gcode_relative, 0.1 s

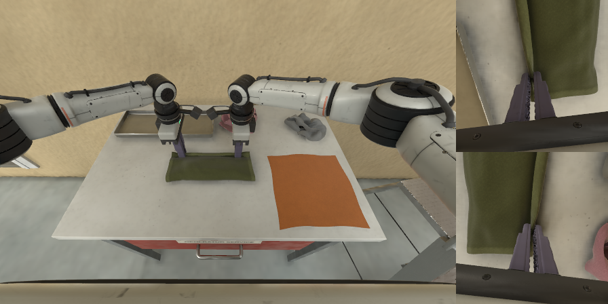R 541 -36 821, 1 0 -100, 100 0 1, 6. L 541 170 822, 0 0 -100, -100 0 0, 7. Base. Head 0 52. Camera 145 0 1332, 62 0 -79, 0 -100 0

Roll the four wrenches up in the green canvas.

T1 G91 G1 X-0.1 Y-0.4 Z-0.1 A0.0 B0.0 C0.0 S20.3
T2 G91 G1 X0.0 Y0.0 Z0.0 A0.0 B0.0 C0.0 S19.5
